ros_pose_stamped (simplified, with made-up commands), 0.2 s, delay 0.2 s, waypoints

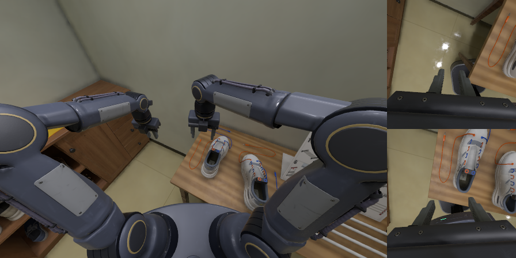R 392 -39 1105, 0 0 -100, -14 -99 0, 70. L 458 208 1023, 7 -4 -100, -20 -98 2, 30. Base. Head 0 49. Camera 51 1 1538, 66 0 -75, 0 -100 0
right_pose: {position: {x: 0.3922, y: -0.0387, z: 1.1053}, orientation: {x: 0.998, y: -0.069, z: -0.001, w: 0.002}}
right_gripper: {position: 0.0700}
left_pose: {position: {x: 0.4582, y: 0.2077, z: 1.0226}, orientation: {x: 0.994, y: -0.103, z: 0.039, w: 0.014}}
left_gripper: {position: 0.0298}
base: {forward: 0.0000, left: 0.0000, turn_left: 0.000}
head: {pan: -0.001, tilt: 0.849}

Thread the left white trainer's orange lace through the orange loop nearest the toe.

right_pose: {position: {x: 0.3995, y: -0.0557, z: 1.0814}, orientation: {x: 0.995, y: -0.101, z: -0.002, w: 0.002}}
left_pose: {position: {x: 0.5070, y: 0.1194, z: 0.9945}, orientation: {x: 0.987, y: -0.151, z: 0.060, w: 0.022}}
base: {forward: 0.0000, left: -0.0001, turn_left: 0.000}
head: {pan: 0.001, tilt: 0.849}
